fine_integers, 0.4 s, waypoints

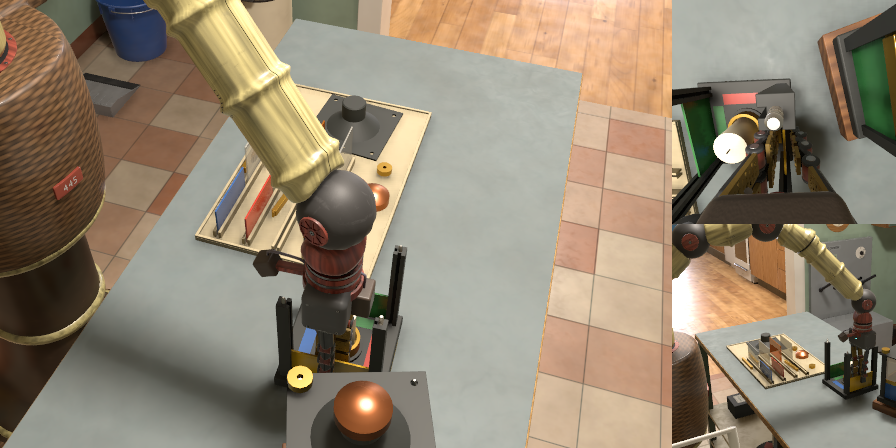R 735 -97 70, -1 0 -100, 23 -97 0, 17. Base. Camera 977 -569 881, -31 62 -72, 88 47 2
73519,-9729,6995,31176,3679,-135,1701,0,0,0

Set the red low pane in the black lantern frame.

71956,-8352,22721,29688,9877,-60,1700,22,3,0
